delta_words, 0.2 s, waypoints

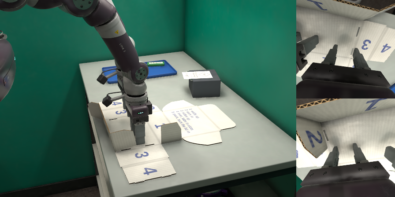R -53 571 922, -1 100 0, -29 0 96, 46. L -85 537 1048, 1 100 0, -29 0 96, 50. Base. Camera 585, -2 43 90, 100 4 0

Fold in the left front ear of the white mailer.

R right 1 down 11 tipaway 0 open 1 L left 29 up 41 away 1 cw 2 close 40 B500500500
